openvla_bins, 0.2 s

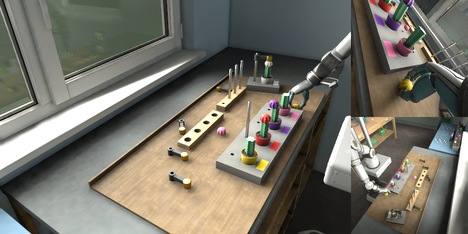R 490 -41 1164, 6 85 52, -99 0 11, 26, tips 13 20 104, 20 59 105, 6 59 105. Base. Camera 615, -5 -86 -52

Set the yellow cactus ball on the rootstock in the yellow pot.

125 113 118 126 120 124 37 128 125 129 129 129 128 128 128 128 128 128 128
